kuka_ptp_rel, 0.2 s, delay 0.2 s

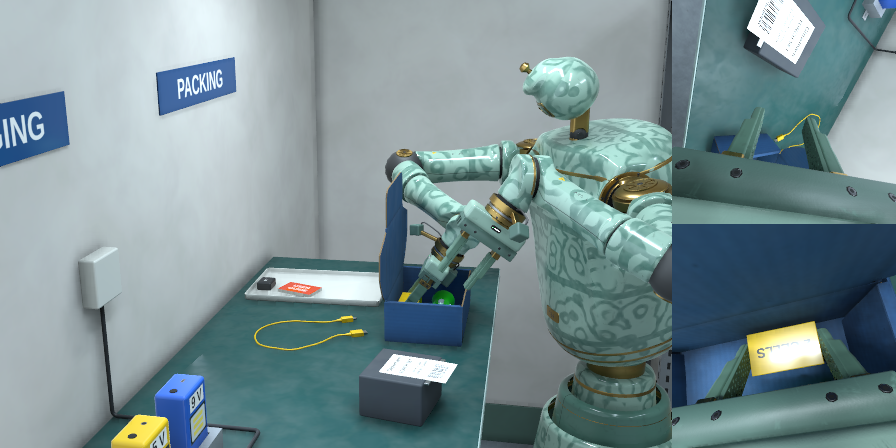R joints 104 15 -107 122 99 -125 -3, 463 -69 36, 53 -23 -82, -40 -92 0, 74. L joints 88 73 -51 138 110 -104 -10, 475 270 208, 56 -14 -82, 79 -21 58, 45. Torso joints 213. Base. Camera 928 1571 670, -17 -95 -26, -98 19 -2

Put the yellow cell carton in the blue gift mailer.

R: PTP_REL {A1 -0.32, A2 0.08, A3 -0.12, A4 -0.18, A5 -0.50, A6 0.16, A7 -0.23}
R: GRIP(72.0)
L: PTP_REL {A1 0.03, A2 -0.02, A3 0.00, A4 0.02, A5 0.02, A6 -0.04, A7 0.05}
